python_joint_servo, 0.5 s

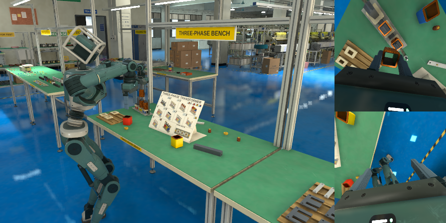R joints 49 115 -26 125 -61 101 -123, 247 -419 1124, 0 1 -100, -57 -82 -1, 110. L joints 109 54 -108 88 -85 89 -97, 511 344 1013, 4 10 -99, 77 -64 -3, 41. Torso joints 395. Base. Camera -32 -1750 1506, 33 89 -30, 94 -35 0
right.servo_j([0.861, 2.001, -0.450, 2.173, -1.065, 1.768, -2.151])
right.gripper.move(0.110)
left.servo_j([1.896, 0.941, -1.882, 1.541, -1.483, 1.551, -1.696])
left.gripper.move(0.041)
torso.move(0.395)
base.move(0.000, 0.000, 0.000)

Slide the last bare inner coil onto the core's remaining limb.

right.servo_j([0.862, 2.002, -0.451, 2.173, -1.065, 1.768, -2.152])
left.servo_j([1.888, 0.991, -1.911, 1.451, -1.539, 1.588, -1.466])
left.gripper.move(0.035)
